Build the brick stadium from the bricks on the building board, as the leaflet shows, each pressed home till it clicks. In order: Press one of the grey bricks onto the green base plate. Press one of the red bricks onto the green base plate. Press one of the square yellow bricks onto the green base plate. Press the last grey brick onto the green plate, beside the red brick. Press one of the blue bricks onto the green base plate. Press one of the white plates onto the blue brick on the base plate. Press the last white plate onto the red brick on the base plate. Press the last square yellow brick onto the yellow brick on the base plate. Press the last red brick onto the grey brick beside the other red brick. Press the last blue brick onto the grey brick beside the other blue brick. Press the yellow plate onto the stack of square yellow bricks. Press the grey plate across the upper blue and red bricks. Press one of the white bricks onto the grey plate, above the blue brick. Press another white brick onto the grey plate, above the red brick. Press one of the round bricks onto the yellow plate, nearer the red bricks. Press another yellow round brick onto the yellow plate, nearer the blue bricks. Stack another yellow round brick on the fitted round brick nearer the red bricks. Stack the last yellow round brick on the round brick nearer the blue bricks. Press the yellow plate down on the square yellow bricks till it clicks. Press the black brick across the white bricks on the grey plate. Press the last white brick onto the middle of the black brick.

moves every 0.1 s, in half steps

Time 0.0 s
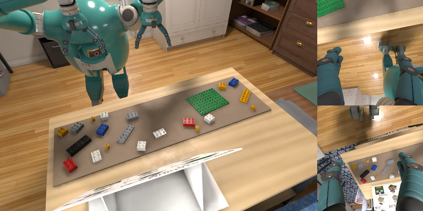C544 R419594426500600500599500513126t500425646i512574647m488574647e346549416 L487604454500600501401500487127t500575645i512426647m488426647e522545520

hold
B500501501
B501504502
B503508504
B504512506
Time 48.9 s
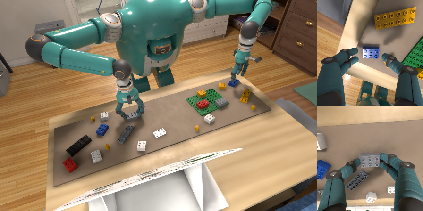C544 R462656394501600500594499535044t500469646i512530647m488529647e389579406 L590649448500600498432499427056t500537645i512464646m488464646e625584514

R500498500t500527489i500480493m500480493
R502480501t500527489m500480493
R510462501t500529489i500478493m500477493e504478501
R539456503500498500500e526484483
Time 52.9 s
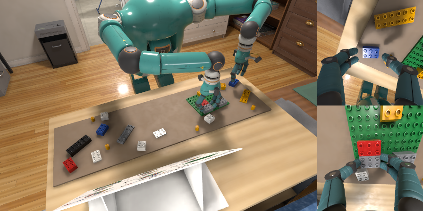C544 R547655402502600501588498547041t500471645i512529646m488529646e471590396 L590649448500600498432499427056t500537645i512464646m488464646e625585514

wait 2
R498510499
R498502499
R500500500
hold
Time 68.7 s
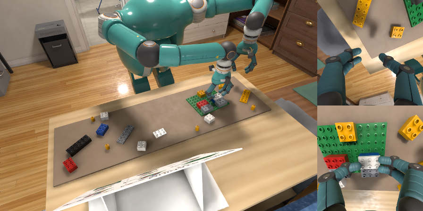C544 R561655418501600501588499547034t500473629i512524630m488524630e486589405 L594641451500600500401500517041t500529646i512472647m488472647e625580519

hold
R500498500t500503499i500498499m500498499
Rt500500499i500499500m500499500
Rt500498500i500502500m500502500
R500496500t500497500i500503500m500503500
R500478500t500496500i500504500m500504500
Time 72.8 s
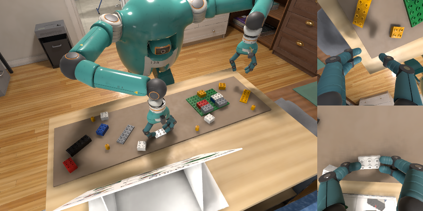C544 R493661371501600499588500548037t500473630i512527631m488526630e421590391 L594641451500600500401500517041t500529646i512472647m488472647e625580519

Rt500500499i500499499
Rt500502498i500497498m500499499
Rt500505498i500495498m500497499
hold
Rt500504499
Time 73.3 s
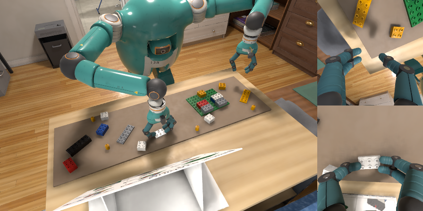C544 R493661371501600499588500548036t500473629i512527630m488524630e421590391 L594641451500600500401500517041t500529646i512472647m488472647e625580519

R500496500
R503478503
R510456507t500505499m500498500
R534444525502502501500
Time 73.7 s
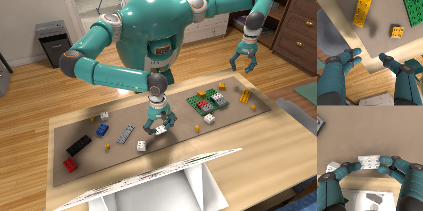C544 R494656372501600499588499548036t500473629i512527630m488524630e421588391 L594641451500600500401500517041t500529646i512472647m488472647e625580519

R561444546
R585458565i500496499m500496498e569482492
R598472575501500498500e583486494
R606482580e592494498
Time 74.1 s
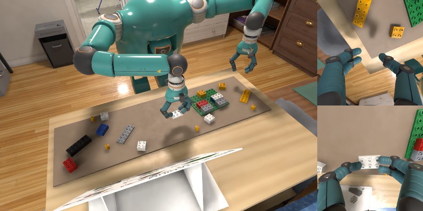C544 R514646387501600500588499547034t500474630i512525630m488525630e435584389 L594641451500600500401500517041t500529646i512472647m488472647e625580519

R606488580m500496499e599500505
R606498578501500498500e605506511
R600506576e601506518
R585512565502500499500e584506521
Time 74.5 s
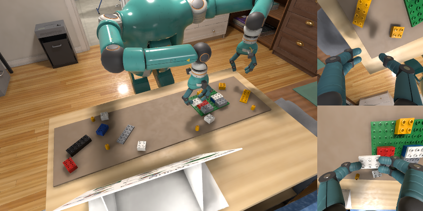C544 R533646402502600500588498547034t500474630i512525630m488525630e458585392 L594641451500600501401500517041t500529646i512472647m488472647e625580519

R567514549
R538526528501500498500
R516528511
R503518503
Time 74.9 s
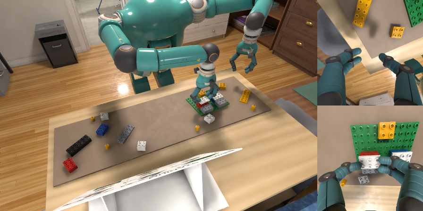C544 R543651409502600501588497547034t500474630i512525630m488525630e467587395 L594641451500600500401500517041t500529646i512472647m488472647e625580519

R500506500
R500500500
hold
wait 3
R501506498499500504500
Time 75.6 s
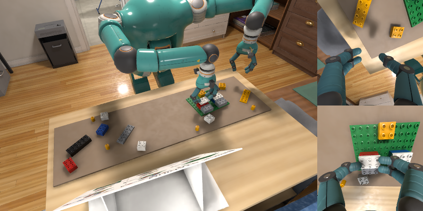C544 R543652409503600501588497547034t500474630i512525630m488525630e467588395 L594641451500600500401500517041t500529646i512472647m488472647e625580519

R501510496500502508500
R501508498
R500506500
R498506499
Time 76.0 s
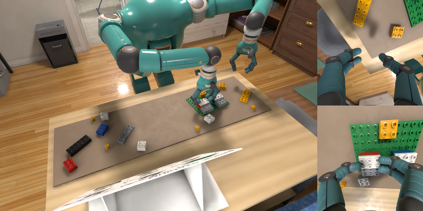C544 R543653409499600501589500546034t500474630i512525630m488525630e469589396 L594641451500600500401500517041t500529646i512472647m488472647e625580519

R500506500
R500512500
R500516500
R498520499t500505498i500497500
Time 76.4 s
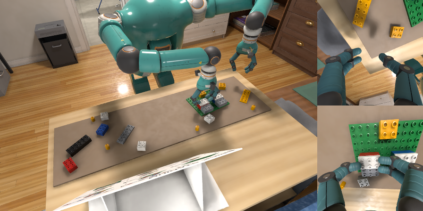C544 R543654409500600501589500546034t500473629i512524629m488524630e469589396 L594641451500600500401500517041t500529646i512472647m488472647e625580519

R498524499
R498522499
R498520499
hold
R498518499
R498508499
R498498499
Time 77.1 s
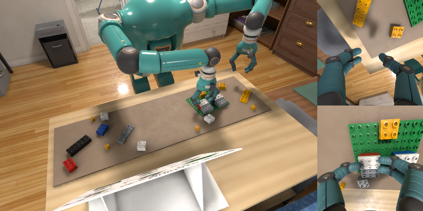C544 R543655409500600501589500546034t500473629i512524629m488524629e469590396 L594641451500600500401500517041t500529646i512472647m488472647e625580519

R498498499
hold
hold
R500500500
Rt500504498m500497499 L499500498
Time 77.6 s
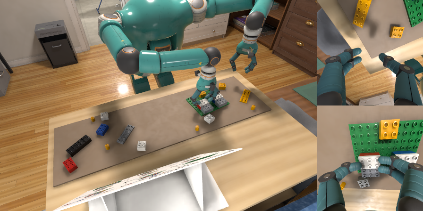C544 R543654409499600501589500546034t500473630i512525630m488525630e469590396 L594641451500600500401500517041t500529646i512472647m488472647e625580519

R500498500t500501500i500499500m500499500 L482494490
Rt500499500i500501500m500501500 L460490482
Rt500498500i500503500m500502500 L433498472
R500496500t500496500i500504500m500504500 L417512463
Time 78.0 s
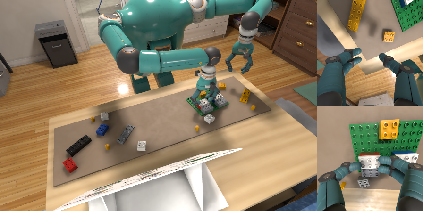C544 R543654409499600501589500546035t500473630i512525630m488525630e469589396 L588640448500600500401500517041t500529646i512472647m488472647e625583511

R500480500 L421528464
R497460497t500498500 L438538471
R482454490500504500500 L465538485
R464460481500510500500 L487530496
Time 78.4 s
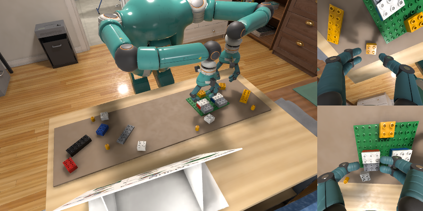C544 R541647408499600501589500545042t500470630i512528630m488528630e467586395 L573647441500600501401500517041t500529646i512472647m488472647e623591496

R437468466500518500500e433472480 L496518499
R416474454500524500500e411476477
R403480448500526500500e399486480
R399488447502526501500e400492487
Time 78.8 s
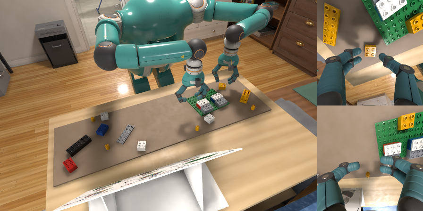C544 R525641398500600500595500530042t500470630i512528630m488528630e450581390 L572649441500600500401500517041t500529646i512472647m488472647e622593496

R398492444502528501500e397492494
R398494444499528502500e399492501
R398494444499528502500e402494508
R397500446500528500500e408492514
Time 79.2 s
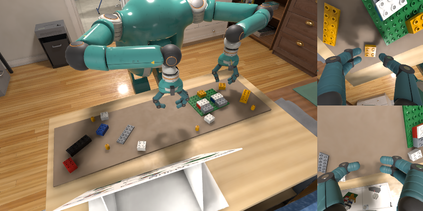C544 R503640386500600501600500510042t500470630i512528630m488528630e427580390 L572649441500600500401500517041t500529646i512472647m488472647e622593496

R400498445500528500500
R398500444499528502500
R398500444499528502500
R400502445500528500500
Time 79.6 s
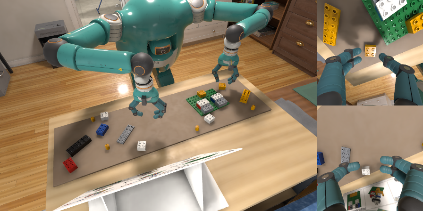C544 R480640374500600500599500488042t500470630i512528630m488528630e408578396 L572649441500600500401500517041t500529646i512472647m488472647e622593496

R400502445500528500500
R398504444499526502500
R398506444499526502500e451488531
R400506445498528499500
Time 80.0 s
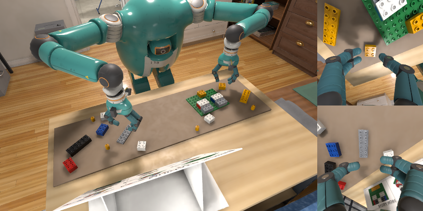C544 R458641362500600501595500469042t500470630i512528630m488528630e395577403 L572649441500600500401500517041t500529646i512472647m488472647e622593496

R400504445498528499500
R398506444500528500500
R398508444499528502500
R400512445499528502500
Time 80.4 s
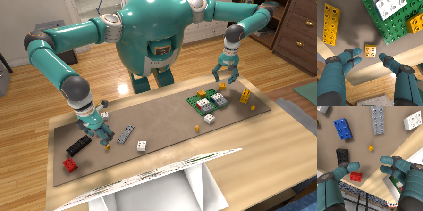C544 R436642349500600500586500449042t500470630i512528630m488528630e388577407 L572649441500600500401500517041t500529646i512472647m488472647e622593496

R402512445499528502500
R407512449498526501500
R420514455498522501500
R436516464498518499500e506506493
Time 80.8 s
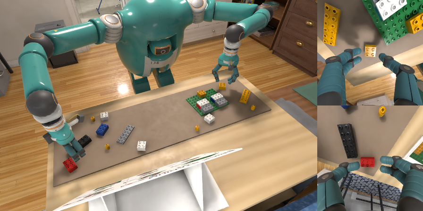C544 R416645338500600500575500433042t500470630i512528630m488528630e388579408 L572649441500600500401500517041t500529646i512472647m488472647e622593496

R459520477500510500500e508502494
R481520488499504502500e506506493
R493514496499502502500
hold
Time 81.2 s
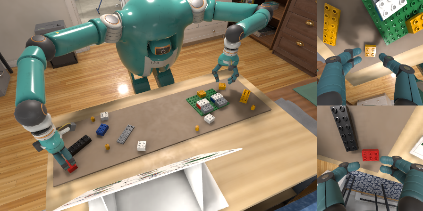C544 R410649335500600500571501430042t500470630i512528630m488528630e389580406 L572649441500600500401500517041t500529646i512472647m488472647e622593496

hold
hold
L499518502501502498500
L499536504
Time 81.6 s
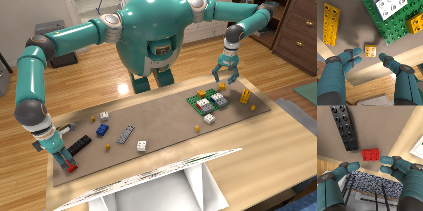C544 R410649335500600500571500430042t500470630i512528630m488528630e389580407 L572650441500600500401500517041t500529646i512472647m488472647e622593496

L499540504
L499530502
L500516500
L500506500
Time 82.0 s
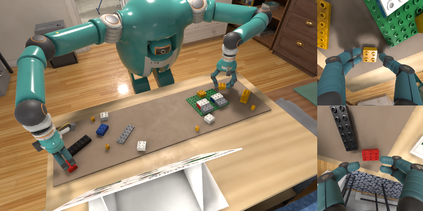C544 R410649335500600500571500430042t500470630i512528630m488528630e389580407 L572657442501600501402500518041t500529646i512472647m488472647e622597496

hold
L500500500
Ri500501501m500501501
Rt500495506i500506506m500506506
Rt500487512i500520514m500520514
Rt500467516i500535516m500535516
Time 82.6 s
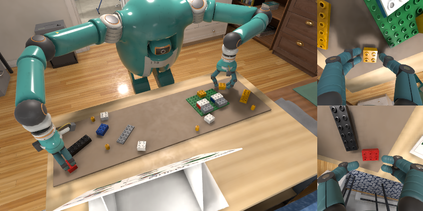C544 R410649335500600500571500430054t500465635i512535637m488535637e389580407 L572657442501600501402500518041t500529646i512472647m488472647e622597496

Rt500461510i500538510m500538510
Rt500470504
Rt500484499i500512499m500512499
hold
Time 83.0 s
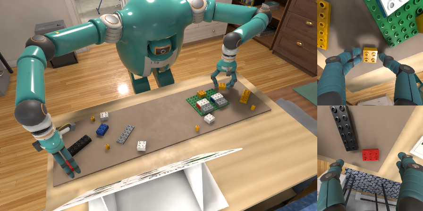C544 R410649335500600500571500430126t500425645i512573647m488573646e389580407 L572657442501600501402501518041t500529646i512472647m488472647e622597496

Ri500501500m500501500
Rt500505500i500496500m500496500 Lt500496500i500504500m500504500
Rt500513500i500488500m500488500 Lt500488500i500512500m500512500
Rm500488500 L500502500t500488500m500512500
Rt500510500i500489500m500489500 Lt500497499i500502499m500502499
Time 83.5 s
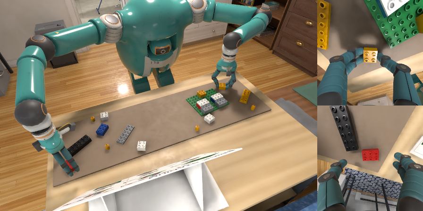C544 R410649335500600500571500430108t500437646i512562647m488562647e389580407 L572657442501600500402501518028t500523646i512478647m488478648e622597496

Rt500507500i500489500m500489500 Lt500488495i500508497m500509497
Rt500506500i500489500m500489500 Lt500478489i500516493m500517493
Rt500505500i500489500m500489500 L500498500t500473487i500521492m500521492
Rt500506500i500489500m500489500 L498480499t500475488
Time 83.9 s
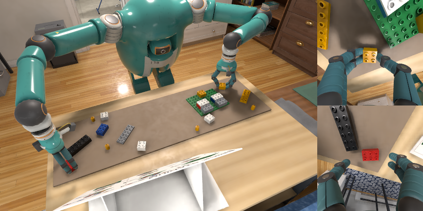C544 R410649335500600500571500430091t500443646i512551647m488551647e389580407 L572657442501600501402500518026t500521644i512478646m488478646e622597496

Rt500507500i500489500m500488500 L493460496500496500500t500475489i500522492m500522492
R500500500t500508500i500489500m500488500 L473454486500482500500
Rt500509500i500495500m500495500 L451458475500468500500e478488441
Rt500509500i500495500m500495500 L435466466501458498500
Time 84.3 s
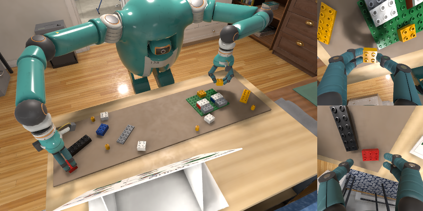C544 R410649335499600500571500430069t500453646i512540647m488539647e389580407 L565647438501600500400501501026t500521644i512478646m488478646e620594490

Rt500509500i500496500 L426476461501452498500
Rt500508500 L424488461501450498500
Rt500504499i500493499m500493499 L428494462499452498500
Ri500499500m500499500 L439502467499460498500
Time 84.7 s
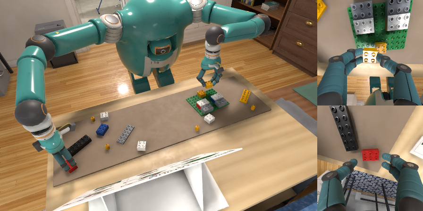C544 R410649335499600500571500430056t500461646i512534647m488534646e389580406 L549645430502600501406503466026t500521644i512478646m488478646e610595472

Rt500507499i500495499m500495499 L451508475498468499500
Rt500502500i500502500m500502500 L471516485498480499500
Rm500502500 L489522495500492500500
L498516499
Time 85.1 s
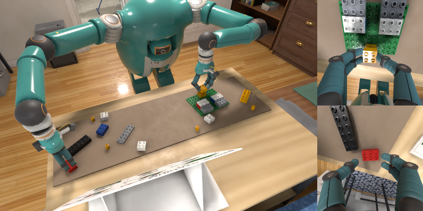C544 R410649335500600500571500430054t500464645i512535646m488535646e389580406 L544649427503600501411503454026t500521644i512478646m488478646e605598465

hold
Rt500499500
L500500500
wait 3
L501504498502500499500
L499508498
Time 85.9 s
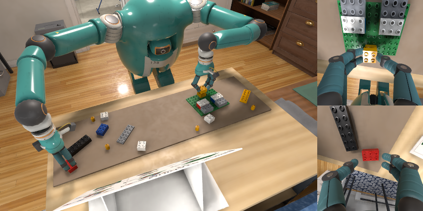C544 R410649335500600500571500430055t500463645i512535646m488535646e389580407 L544649427503600502411504455026t500521644i512478646m488478646e605598465

L499506498502500499500
L500506500
L500506500
L500508500
L500512500
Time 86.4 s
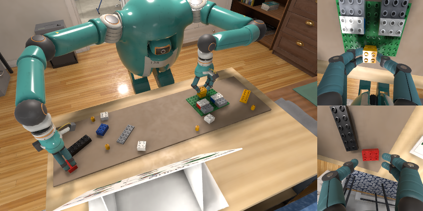C544 R410649335500600500571500430055t500463645i512535646m488535646e389580407 L544650426504600503411504455026t500521644i512478646m488478646e604599464

L500516500
L500520500
L500524500
hold
L501526502
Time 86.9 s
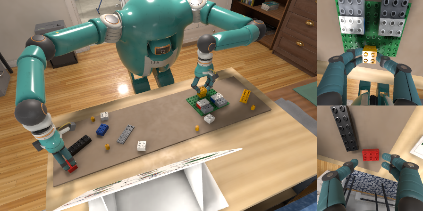C544 R410649335500600500571500430055t500463645i512535646m488535646e389580406 L544651426504600502411504455026t500520644i512478646m488478646e604599464

hold
L502524501
L500508500
L502500501
